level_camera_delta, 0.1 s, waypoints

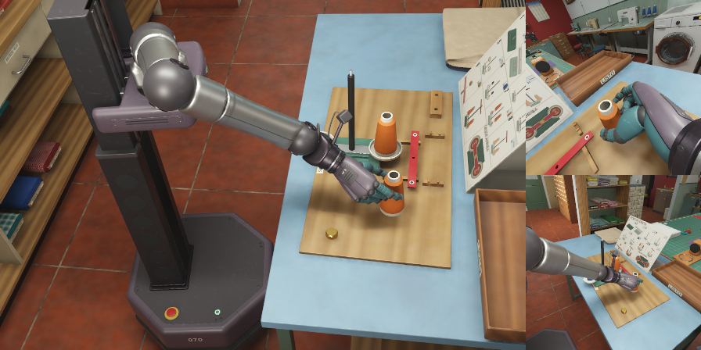R 176 1093 963, 74 63 24, 30 0 -95, 39, tips 15 9 125, 15 84 126, 6 44 74, -10 40 66, -22 39 60. Base. Camera 1186, -8 73 68, 99 11 0

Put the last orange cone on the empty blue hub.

R500500500500499500493t500505500i500495500m500500500r500500500l501500500 B500500500
